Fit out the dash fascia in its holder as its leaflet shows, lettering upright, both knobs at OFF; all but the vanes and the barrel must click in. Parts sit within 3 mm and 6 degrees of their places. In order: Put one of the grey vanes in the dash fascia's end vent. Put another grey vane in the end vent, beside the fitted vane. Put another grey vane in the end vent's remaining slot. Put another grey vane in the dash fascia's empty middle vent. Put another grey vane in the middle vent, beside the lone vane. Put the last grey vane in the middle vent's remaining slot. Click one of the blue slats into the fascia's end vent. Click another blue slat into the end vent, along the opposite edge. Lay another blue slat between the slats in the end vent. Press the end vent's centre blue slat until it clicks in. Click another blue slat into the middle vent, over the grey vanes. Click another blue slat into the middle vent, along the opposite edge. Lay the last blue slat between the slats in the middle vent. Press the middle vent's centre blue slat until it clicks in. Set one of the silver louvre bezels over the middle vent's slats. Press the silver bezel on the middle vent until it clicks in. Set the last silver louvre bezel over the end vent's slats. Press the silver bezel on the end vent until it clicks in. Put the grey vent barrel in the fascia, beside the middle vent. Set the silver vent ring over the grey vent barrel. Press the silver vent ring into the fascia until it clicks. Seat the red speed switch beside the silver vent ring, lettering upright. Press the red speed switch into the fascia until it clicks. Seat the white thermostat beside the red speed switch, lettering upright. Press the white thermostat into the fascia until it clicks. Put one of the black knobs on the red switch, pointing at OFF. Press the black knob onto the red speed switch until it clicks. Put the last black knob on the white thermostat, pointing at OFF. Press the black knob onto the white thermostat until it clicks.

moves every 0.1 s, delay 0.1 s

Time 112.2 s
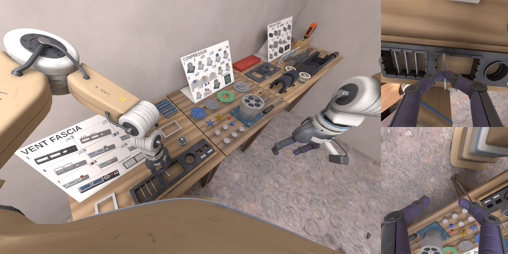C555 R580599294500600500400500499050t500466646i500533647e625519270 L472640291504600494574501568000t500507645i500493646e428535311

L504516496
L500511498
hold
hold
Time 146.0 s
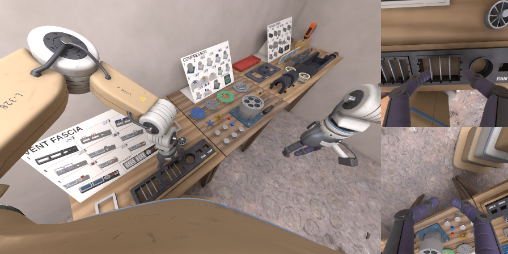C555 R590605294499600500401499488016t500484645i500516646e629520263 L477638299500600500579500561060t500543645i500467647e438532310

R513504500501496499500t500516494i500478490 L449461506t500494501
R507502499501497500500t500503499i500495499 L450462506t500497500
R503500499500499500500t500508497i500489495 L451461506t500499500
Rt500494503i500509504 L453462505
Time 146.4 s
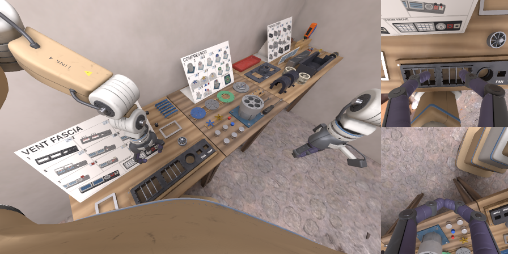C555 R597608294499600500402499481000t500492643i500505642e633521259 L458622302500600501579499561050t500534646i500467647e416518307

L453463505e445482470
L456467504e452489470
L463472504
L473479503
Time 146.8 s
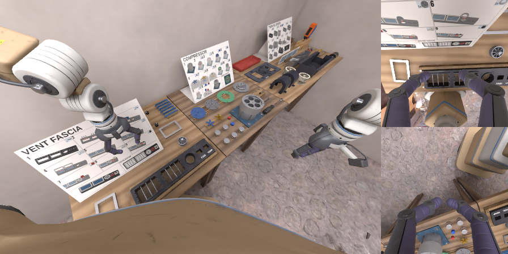C555 R597608294499600500402499481009t500487646i500512646e633521259 L439607305501600501579499561050t500534646i500467647e393509295

L481485502
L489490500
hold
hold
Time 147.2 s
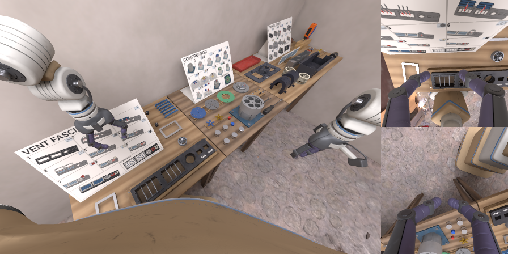C555 R597608295500600500402500481010t500486646i500513646e633521259 L431601306500600500579500561050t500534646i500467647e386508288

hold
hold
R499499498
R498498498
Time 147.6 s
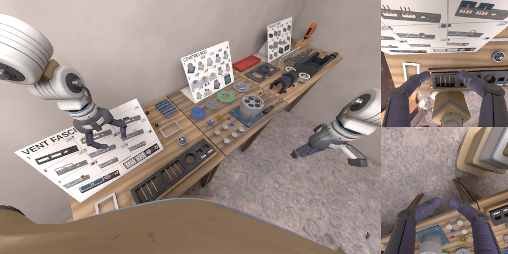C555 R597608295500600500402500481010t500486646i500513646e633521259 L431600306500600500579500561050t500534646i500467647e386507288

R498498499
hold
R499499499
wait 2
B500500504
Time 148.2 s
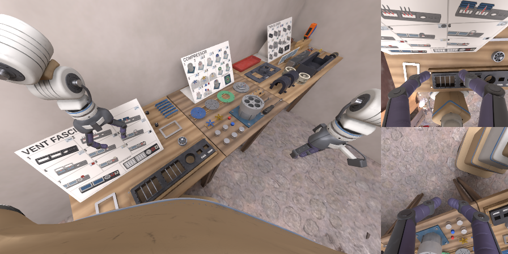C555 R597608294500600500402500481010t500486646i500514646e633521260 L431601306500600500579500561050t500534646i500467647e386507288

B499499510
B499497517
B499496524
L500499499 B499495532
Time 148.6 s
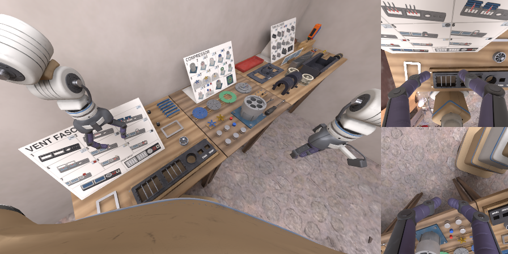C555 R597608294500600500402500481010t500486646i500514646e633521259 L431601306500600500579500561050t500534646i500467647e386507288

B498494539
B498493545
B498492552
B498491558
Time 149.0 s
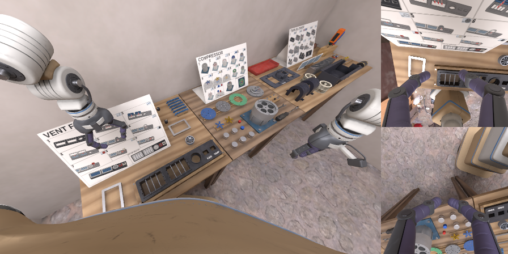C555 R597608294500600500402500481010t500486646i500514646e633521259 L431601306500600500579500561050t500534646i500467647e386507288

B497490563
B497490569
B497489573
B497488576
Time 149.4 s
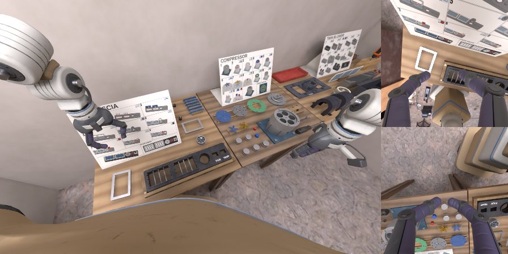C555 R597608294500600500402500481010t500486646i500514646e632521260 L431601306500600500579500561050t500534646i500467647e385507288

B497487581
B497487582
B497487585
B497487588
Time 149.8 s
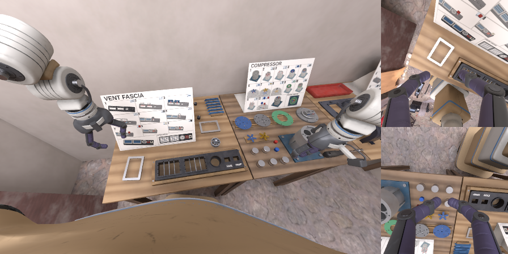C555 R597608294500600500402500481010t500486646i500514646e632521260 L431601306500600500579500561050t500534646i500467647e386507288

B497487587
B497486587
B497486589
B497487586
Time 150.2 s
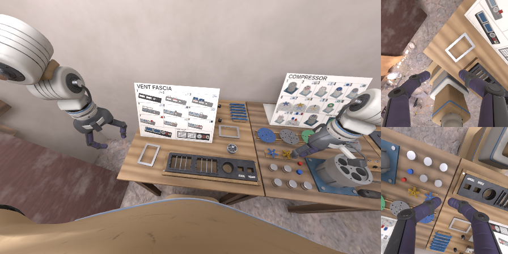C555 R597608294500600500402500481010t500486646i500514646e633521260 L431601306500600500579500561050t500534646i500467647e386507288

B497487586
B497487585
B497487580
B497488579
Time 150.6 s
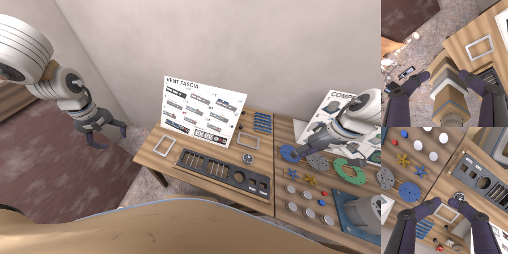C555 R597608294500600500402500481010t500486646i500514646e632521260 L431601306500600500579500561050t500534646i500467647e386507288

B497489572
B497489569
B498490565
B498491559
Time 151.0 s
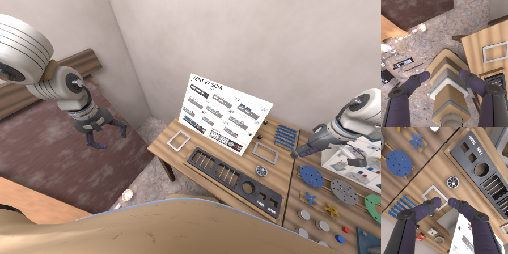C555 R597608294500600500402500481010t500486646i500514646e633521260 L431601306500600500579500561050t500534646i500467647e386507288

B498492553
B498493546
B498494539
B498495534
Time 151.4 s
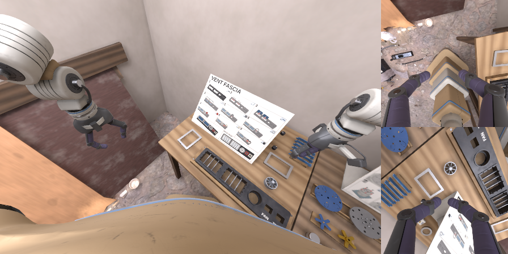C555 R597608294500600500402500481010t500486646i500514646e632521260 L431601306500600500579500561050t500534646i500467647e386507288

B499496526
B500497519
B500498511
hold
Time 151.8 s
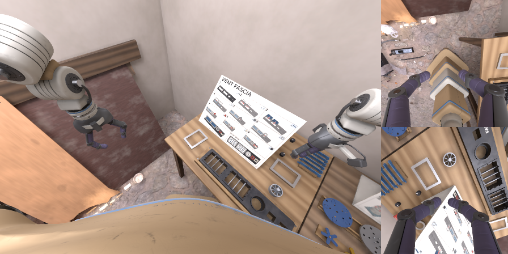C555 R597608295500600500402500481010t500486646i500514646e632521260 L431601306500600500579500561050t500534646i500467647e386507288

hold
hold
hold
R499500499e500505502 L500500499e499506502
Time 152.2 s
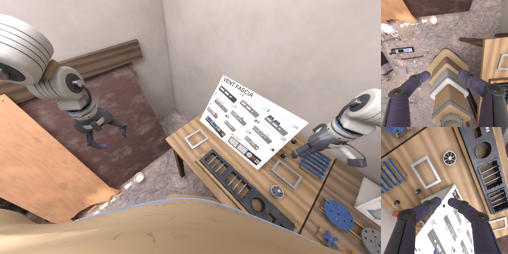C555 R597608294500600500402500481010t500486646i500514646e633521260 L431601306500600500579500561050t500534646i500467647e386507288

R499505499e502522502 L500506499e494526505
R500513499e503533502 L500514499e491546508
R500520498e501532502 L499520499e492556509
R499521499e500524502 L499521499e496546506
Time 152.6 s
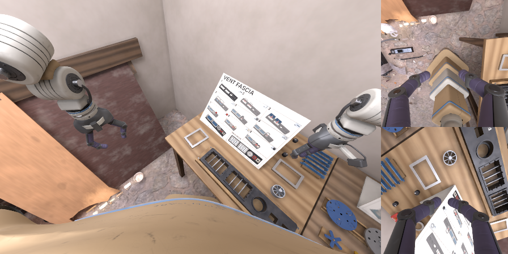C555 R597608294500600500402500481011t500486646i500514646e633525260 L431601306500600500579500561050t500534646i500467647e383513289

R499516499e499517502 L499516498e499528503
R500508498e500510501 L500508498
hold
R500499499
